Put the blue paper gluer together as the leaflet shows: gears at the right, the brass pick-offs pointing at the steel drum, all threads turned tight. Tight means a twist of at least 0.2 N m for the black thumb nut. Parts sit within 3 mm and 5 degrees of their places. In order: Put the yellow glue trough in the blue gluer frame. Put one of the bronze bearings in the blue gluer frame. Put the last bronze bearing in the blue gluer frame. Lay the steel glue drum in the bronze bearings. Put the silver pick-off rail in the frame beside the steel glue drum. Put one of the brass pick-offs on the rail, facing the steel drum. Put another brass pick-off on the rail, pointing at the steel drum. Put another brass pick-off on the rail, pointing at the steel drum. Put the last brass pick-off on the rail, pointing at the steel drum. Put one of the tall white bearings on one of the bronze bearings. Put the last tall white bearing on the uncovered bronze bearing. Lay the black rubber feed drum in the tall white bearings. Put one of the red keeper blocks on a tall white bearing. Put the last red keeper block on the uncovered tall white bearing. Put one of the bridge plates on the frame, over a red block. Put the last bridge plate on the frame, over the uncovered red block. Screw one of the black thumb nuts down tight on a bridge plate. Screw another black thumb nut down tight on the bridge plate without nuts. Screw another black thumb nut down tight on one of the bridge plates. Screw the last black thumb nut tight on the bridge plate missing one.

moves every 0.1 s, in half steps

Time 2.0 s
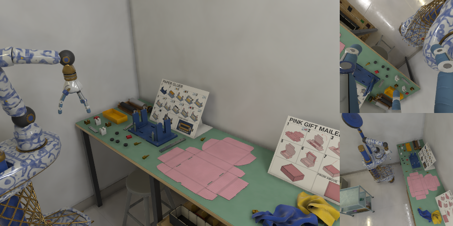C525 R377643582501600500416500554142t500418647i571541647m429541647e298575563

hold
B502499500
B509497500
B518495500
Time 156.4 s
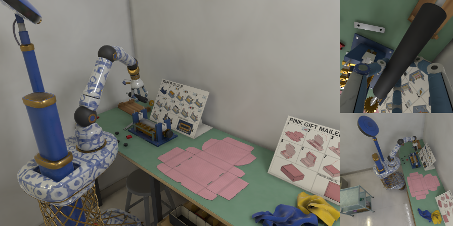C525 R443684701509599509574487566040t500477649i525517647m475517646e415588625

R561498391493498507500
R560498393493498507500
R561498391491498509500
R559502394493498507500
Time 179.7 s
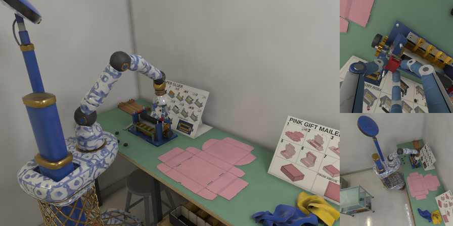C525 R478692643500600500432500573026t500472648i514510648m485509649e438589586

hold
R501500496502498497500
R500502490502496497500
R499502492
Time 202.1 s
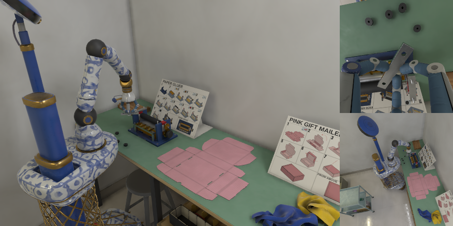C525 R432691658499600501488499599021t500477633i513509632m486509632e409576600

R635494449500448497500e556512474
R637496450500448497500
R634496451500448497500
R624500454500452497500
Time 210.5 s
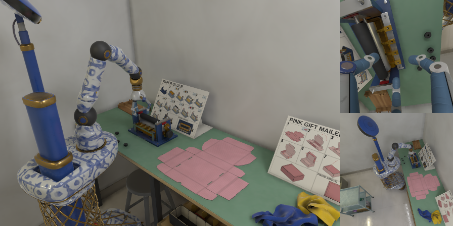C525 R445685652500600503400500503064t500453647i532518647m468518647e415576591

R437500519500456500500t500512500i495497500m505497500
R437500519500458500500t500513500i496498500m504498500
R439500520498458499500t500503499i498498499m502499499
R439500520500458500500t500508497i488493495m512493495e501502506
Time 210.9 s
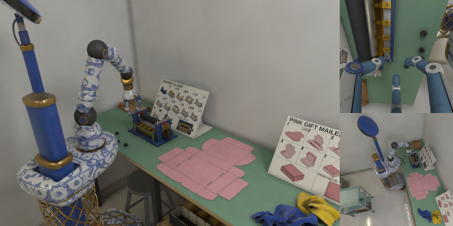C525 R430685656501600502406501467042t500468647i524514647m476514647e412575592

R437500519499456502500t500503500i499500500m501500500e504502505
R438500517499456502500i502501501m498501501
R440502518500458500500t500502501
R444506516500462500500t500506498i493496497m507496497
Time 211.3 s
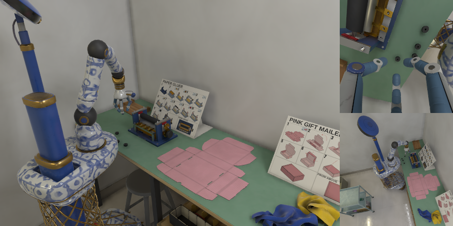C525 R417686661500600501421501438038t500471647i522513646m478513646e412576594

R452518515499466502500t500502500i501501500m499500500
R462532512499474502500m498501501
R474548509500482500500
R482558504500488500500
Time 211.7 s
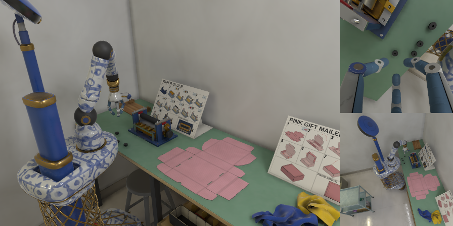C525 R409691663500600500434500425035t500474646i522513646m478513646e417579601

R488562503502490501500
R488562503502492501500
R486562502500492500500
R485560504501492498500
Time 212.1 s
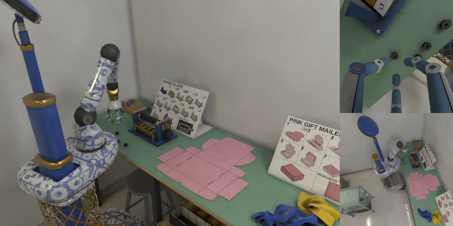C525 R406704664499600500440499420037t500473646i523514646m477513647e423585611

R488558503501490498500
R489552502501492498500
R492538501500494500500
R494524501
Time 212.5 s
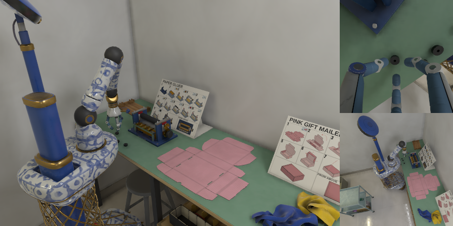C525 R403717665500600500446499416037t500473646i523514646m477513647e425590620

R497512500
hold
hold
R500500500
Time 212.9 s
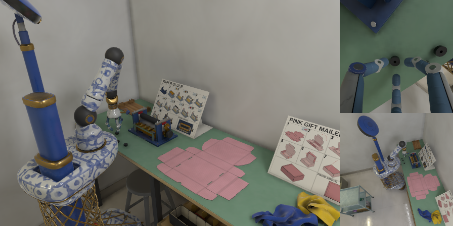C525 R403719665500600500446500416037t500473646i523514646m477513647e425591622

R503510502501498498500
R504520505
R502526504
R500526503
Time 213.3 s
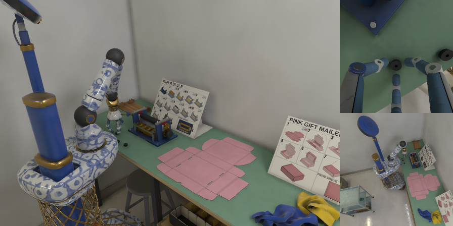C525 R403723666500600500447500415037t500473646i523514646m477513647e425593625

R500518500
R500510500
R500504500
hold
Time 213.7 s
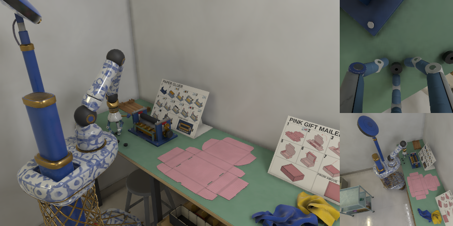C525 R403726666500600500447500415037t500473646i523514646m477513647e425595627

hold
Rt500502500i498499500m503498500
Rt500505500i496498500m505497500
hold
Rt500505500i496498500m505497500
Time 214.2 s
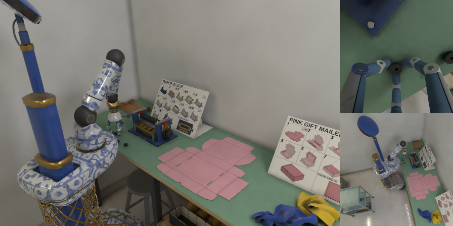C525 R403726666500600500447500415030t500477646i520512646m481511647e425595627

Rt500505500i496497500m505497500
Rt500505500m505497500
Rt500505500i496497500m505497499
Rt500499500i496498500m501500499
Rt500504498i496498498m506497497
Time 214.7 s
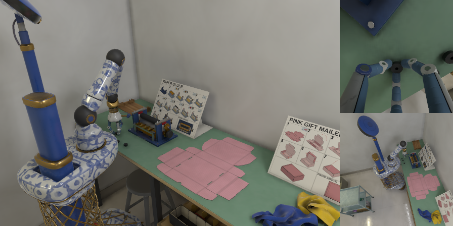C525 R403725666500600500447500415022t500481647i517510647m484509647e425595627

Rt500508496i492495495m511494494
hold
Rt500507497m510494495
hold
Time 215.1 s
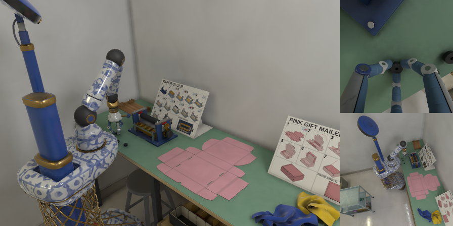C525 R403726666500600500447500415020t500482646i516509646m485509646e425595627

Rm509494496
hold
R501498498
R503486500
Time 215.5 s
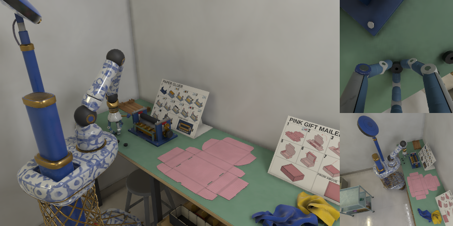C525 R403726666500600500447500415020t500482646i516509646m485509647e425595627

R504468501
R514440505
R526414509500498500500
R544398514499496502500t500508497i491496496m510493495
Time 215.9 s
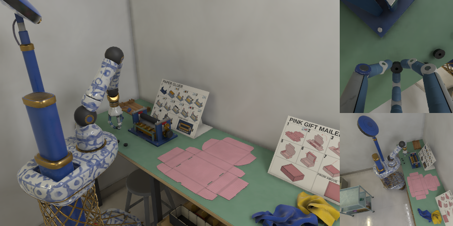C525 R406713667501600501447501415020t500482646i516509646m485509647e425589617

R558392519499494502500t500509496i489496495m511492494
R568394522500494503500t500510496i488495495m513491493
R574404524499492502500
R580432526500492500500i489493495m513492493
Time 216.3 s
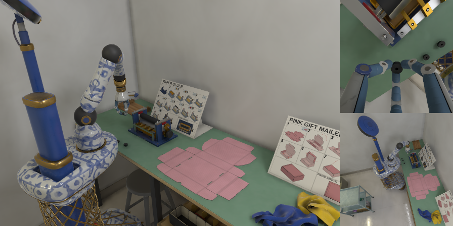C525 R420691671500600501451501413019t500483646i515510646m485508647e426584603

R580460526500494500500
R560486519500496500500
R539502511498496499500
R518506506t500508496i491495495m512494494
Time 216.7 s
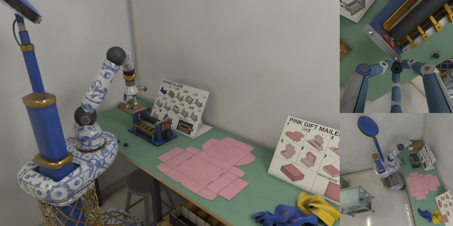C525 R433686675500600500455500411019t500482646i515509646m485508647e431587603

Rt500506497i493496496m510495495
hold
hold
Rt500507497
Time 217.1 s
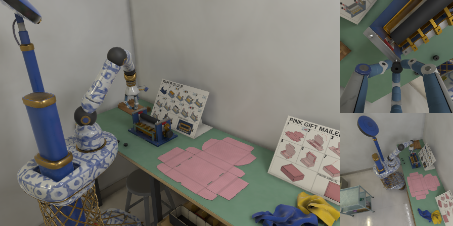C525 R434687675500600500455500411020t500482646i516509646m485509647e432587603

R497500500
R496502502500502500500
R498506503
R499510502
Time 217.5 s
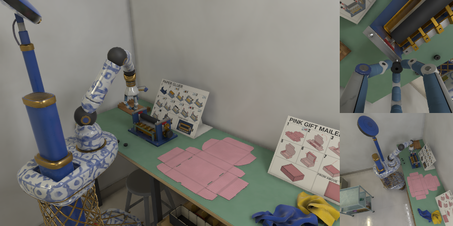C525 R433688676500600500454500411020t500482646i516509646m485509647e432588604

R500510500
R501510498
R501510498
R500510500
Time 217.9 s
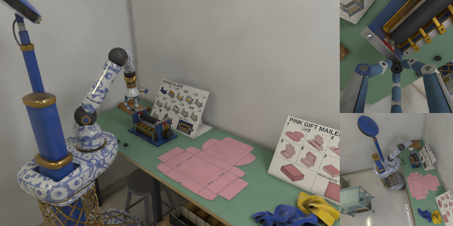C525 R434690676500600500454500411020t500482646i516509646m485509647e433588604

R500510500
R498508499
R498504499
R500500500t500508496i491495496m510494495
Ri490495496
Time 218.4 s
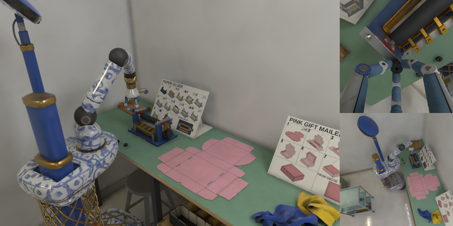C525 R434691676500600500454500411020t500482646i516509646m485508646e433589605

hold
Rt500508497
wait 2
R498500499500528500500i491495496
R500500500500558500500m509494496
R500500500500586500500m510494495
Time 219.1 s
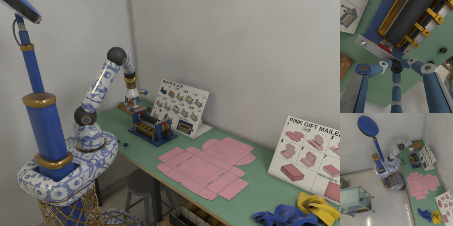C525 R434691676500600500431500428020t500482646i517508646m486509646e431588606

R500500500500604500500t500510496i488495495m511492495
R502500501500612500500t500511495i487495494m512491493
R502500501500614500500i486495493
R502500501498616499500
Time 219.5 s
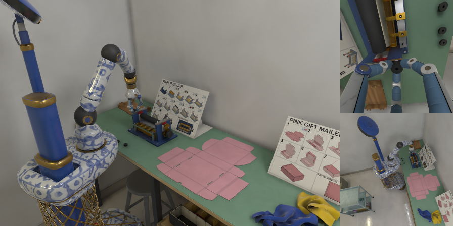C525 R434691676500600501400500503019t500483646i517508646m486509647e424584608

R502500501498614499500
R502500501500614500500
R502500501500614500500
R503498500500614500500
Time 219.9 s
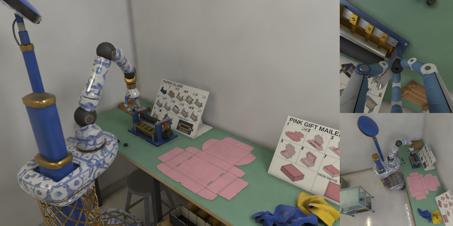C525 R434691676501600500437500577019t500483646i517508646m486509646e417582611

R503498500500614500500
R503500500500616500500
R503498500500616500500
R503498500498614499500
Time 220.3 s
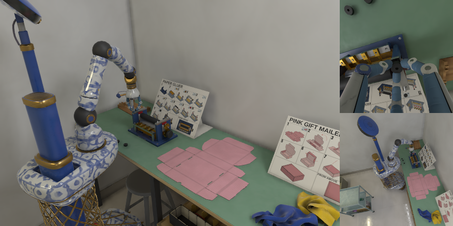C525 R434691675500600500517500599019t500482646i517508646m486509646e412581613

R503500500498614499500
R503498500501614498500i485495493m511490493e487498505
R503498500501614498500
R504498498500616500500
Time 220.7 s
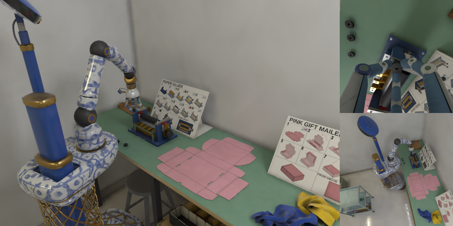C525 R434691675501600500586499552019t500482646i517508646m486508646e409581615

R501498498500616500500
R501498498500614500500
R501498498498614499500
R501498498498614499500
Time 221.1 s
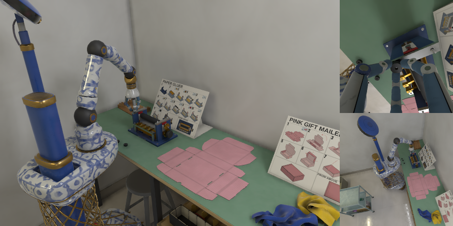C525 R434691675500600500595500469019t500482646i516508646m485507646e405580617

R501498498500614497500
R501498498501614498500
R501498498500616500500
R501498498500616500500
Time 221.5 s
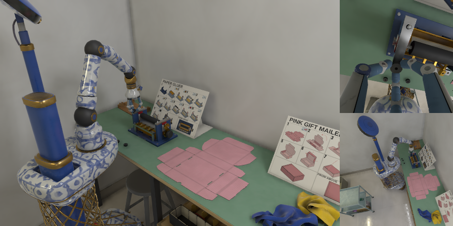C525 R433691675500600500548500412019t500482646i516508646m485507646e401580619

R500498500498614499500
R500496500498614499500i487496494m513492494
R500496500498606499500e488500506
R500498500500568500500
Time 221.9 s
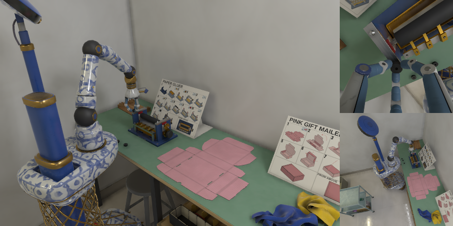C525 R434691676500600500462500408019t500482646i515509646m484508647e398581621

hold
Ri488494494m514492492
hold
Rt500509496i491495495m511494494
R500498500500490500500t500503499i497498499m504498499
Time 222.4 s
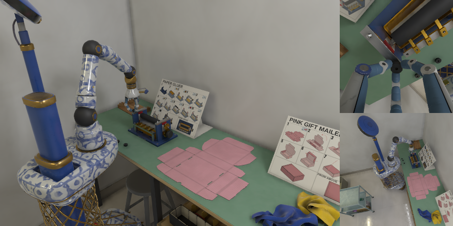C525 R433691676500600500458500409020t500482646i515510646m484508647e398581621

R500498500500476500500t500499500i500501500m499500500
R501498498500456500500i501501500m499501500
R501498498501438498500t500498500i502501500m499501500
R501498498500416500500t500497500m498502500
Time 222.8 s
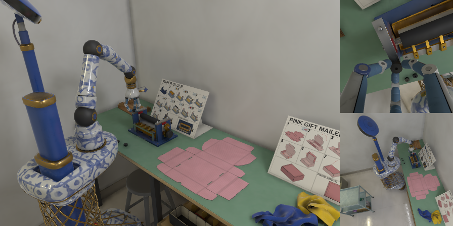C525 R434691675500600500495500400024t500480647i517511646m481508648e399580620

R501500498500398500500t500496500i503501500m498503500
R501500498500388500500m497503500
R501500498500386500500m497503499
R500500500500388500500t500499500i502500500m499502499
